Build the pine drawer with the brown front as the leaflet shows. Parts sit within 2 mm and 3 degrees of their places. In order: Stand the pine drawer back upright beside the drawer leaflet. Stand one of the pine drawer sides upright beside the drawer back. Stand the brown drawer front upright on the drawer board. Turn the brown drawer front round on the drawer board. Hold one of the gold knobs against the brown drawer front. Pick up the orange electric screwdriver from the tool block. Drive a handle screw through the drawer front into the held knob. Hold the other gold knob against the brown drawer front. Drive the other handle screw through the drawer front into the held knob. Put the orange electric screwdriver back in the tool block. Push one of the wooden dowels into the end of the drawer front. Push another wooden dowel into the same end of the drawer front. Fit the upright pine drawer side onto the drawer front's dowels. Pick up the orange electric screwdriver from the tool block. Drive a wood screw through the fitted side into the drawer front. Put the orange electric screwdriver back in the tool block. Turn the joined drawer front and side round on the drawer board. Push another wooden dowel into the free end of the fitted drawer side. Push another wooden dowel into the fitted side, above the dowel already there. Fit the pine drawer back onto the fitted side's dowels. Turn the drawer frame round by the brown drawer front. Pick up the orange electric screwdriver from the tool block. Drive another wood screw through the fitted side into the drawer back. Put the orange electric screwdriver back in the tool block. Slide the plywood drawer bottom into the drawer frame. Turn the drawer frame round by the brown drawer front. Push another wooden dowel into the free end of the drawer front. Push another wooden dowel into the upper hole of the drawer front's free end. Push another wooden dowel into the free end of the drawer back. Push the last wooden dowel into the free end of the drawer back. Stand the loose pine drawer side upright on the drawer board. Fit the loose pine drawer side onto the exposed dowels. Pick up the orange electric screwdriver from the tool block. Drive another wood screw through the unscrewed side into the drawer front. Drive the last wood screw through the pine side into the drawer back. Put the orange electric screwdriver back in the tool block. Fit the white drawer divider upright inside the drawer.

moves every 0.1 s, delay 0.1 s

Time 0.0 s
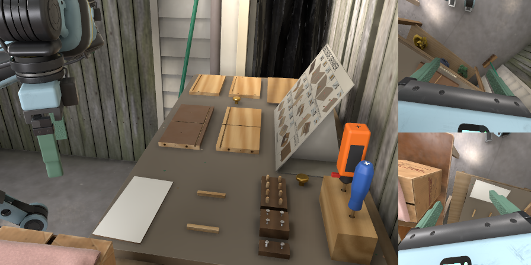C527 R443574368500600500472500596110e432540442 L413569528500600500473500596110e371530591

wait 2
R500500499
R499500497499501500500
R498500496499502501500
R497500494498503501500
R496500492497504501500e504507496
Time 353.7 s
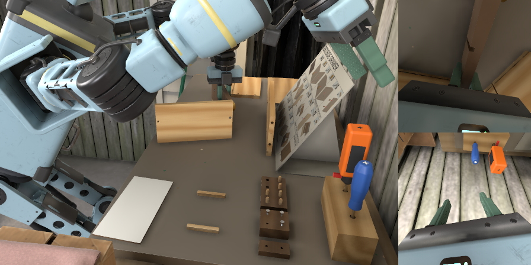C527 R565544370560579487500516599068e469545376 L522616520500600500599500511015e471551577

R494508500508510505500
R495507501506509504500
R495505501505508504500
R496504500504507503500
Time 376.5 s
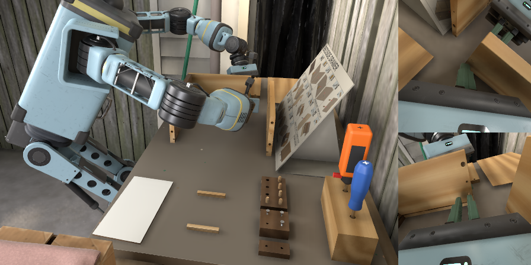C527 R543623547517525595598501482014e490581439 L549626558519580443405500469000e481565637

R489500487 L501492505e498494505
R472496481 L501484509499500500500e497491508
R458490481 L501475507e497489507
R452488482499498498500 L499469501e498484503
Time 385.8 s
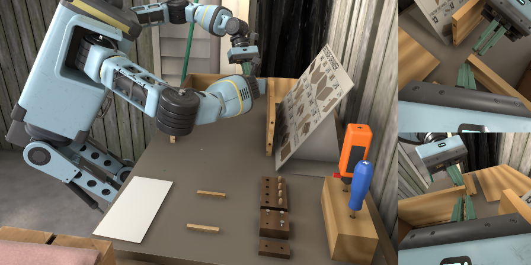C527 R547606546518525595598500482006e487585437 L549608558519580443405500469000e480554638

hold
R500501501500500500510
R500501501500500500508
hold
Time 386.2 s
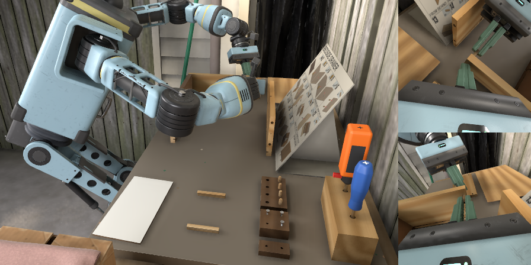C527 R547606547518524595598500482006e487585437 L549608558519580443405500469000e480554638

hold
R500499498
R499500490499500500500
R497500484
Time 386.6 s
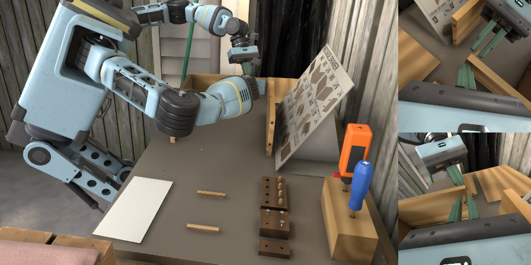C527 R547607547518524595598500482014e487585437 L549608558519580443405500469000e480554638

R497500487
R498500496
R495500502
R491500503
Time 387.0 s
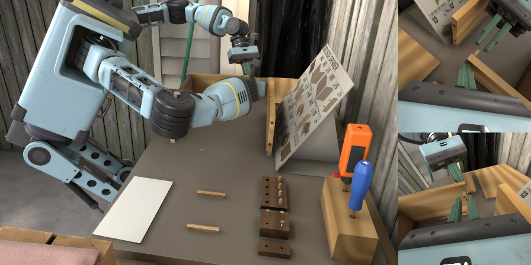C527 R546606542518525595598500482014e485585434 L549608558519580443405500469000e480554638

R493500503
R497500505
R500500506 L499500498
R500500507501499500500 L499500496
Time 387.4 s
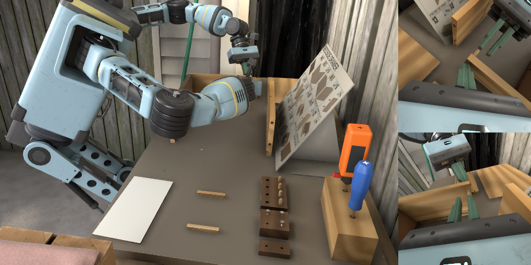C527 R544607544518525595598500482014e485584434 L549608558519580443405500469000e480554638

R500500507 L498500494499501500500
R499499509 L497500491498502501500
R499499511500499501500 L496500489
R499499513501498500500 L495500486498502501500
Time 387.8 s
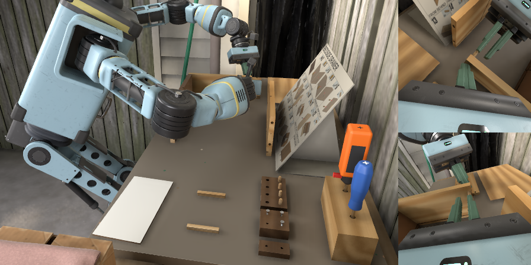C527 R544606545517524595598500482014e485585435 L549608558519580443405500469000e480554638

R499500514 L494500483
R498500515501498500500 L493500480497503501500
R498500515
hold
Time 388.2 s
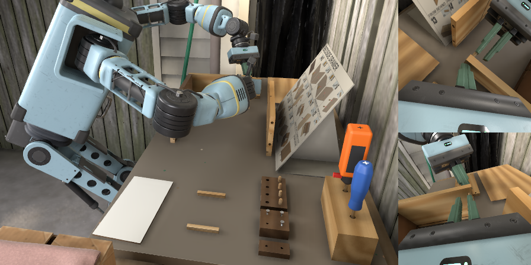C527 R544606547517524595598501482014e486585435 L549608558518580443405500469000e480554637

hold
R499501505500499500500 L496500491498501500500
R501502496500500500500 L500500501499500500500
R500502490 L501501504500500500500
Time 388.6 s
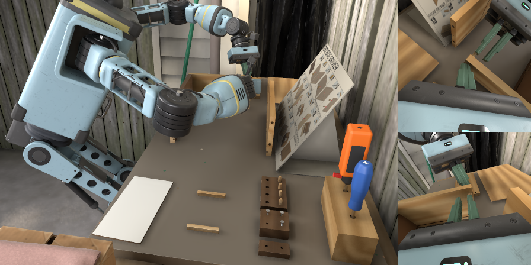C527 R544606546518525595598501482014e486584435 L549608557519580443405500469000e480554637

R499502487
R499500491
hold
hold
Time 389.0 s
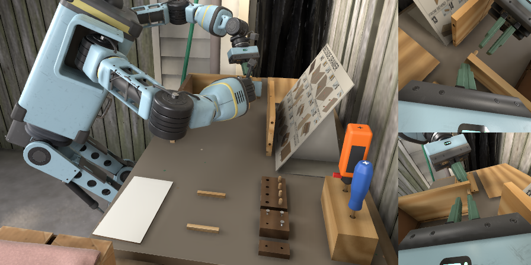C527 R543607542518525595598501482014e483585433 L549608558519580443405500469000e480554638

hold
hold
R499500500e502494500
R497499502500499500500
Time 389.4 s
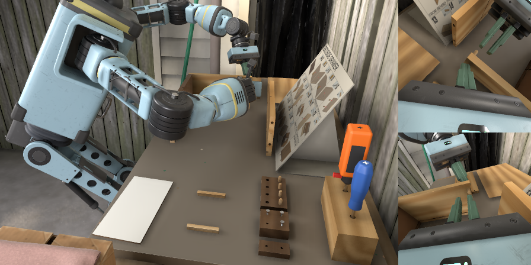C527 R543607542517525595598501482014e483585433 L549608558519580443405500469000e480554638

R493497503500498499500e501493499
R489496505501497499500e501493499
R487495505501496498500e501490498
R485496505501496498500e502486498
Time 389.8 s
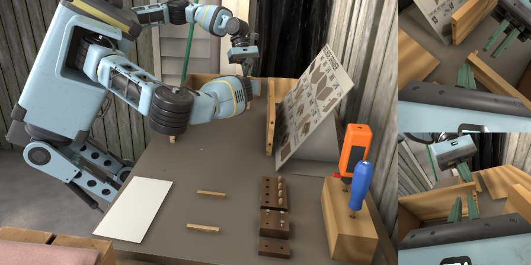C527 R540605544514524596599500485014e484582432 L549608558519580443405500469000e480554638

R483496504501496499500e501483497
R482497502501497499500e500483497
R483497500501498499500e498481495
R484499498e498482496
